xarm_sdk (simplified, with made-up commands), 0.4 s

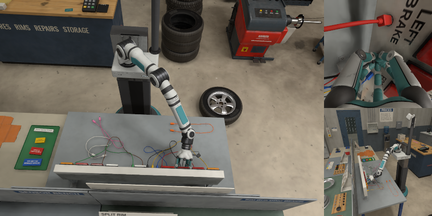R 771 413 999, 84 -12 -53, 35 -64 69, 4, tips 0 -16 146, 6 -7 141, 4 3 141, -6 7 142, -15 2 145. Base. Camera 1195 247 2393, -55 1 -84, -4 100 4
arm.set_servo_cartesian([770.9, 412.5, 999.1, 127.7, -29.6, 61.1])
arm.set_gripper_position(19)
arm.move_thumb(0.0, -15.7, 145.8)
arm.move_index(5.5, -6.7, 141.0)
arm.move_middle(3.6, 3.1, 140.9)
arm.move_ring(-5.6, 6.9, 142.5)
arm.move_little(-15.4, 2.2, 145.0)
base.move(0.0, 0.0, 0.0)

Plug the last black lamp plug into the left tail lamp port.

arm.set_servo_cartesian([768.7, 412.4, 998.6, 128.3, -29.6, 60.9])
arm.set_gripper_position(85)
arm.move_thumb(0.0, 10.2, 127.8)
arm.move_index(-15.9, 5.7, 121.4)
arm.move_middle(-11.5, -15.3, 120.4)
arm.move_ring(10.8, -14.7, 120.5)
arm.move_little(19.5, 3.7, 118.1)
base.move(0.5, 0.1, 0.0)
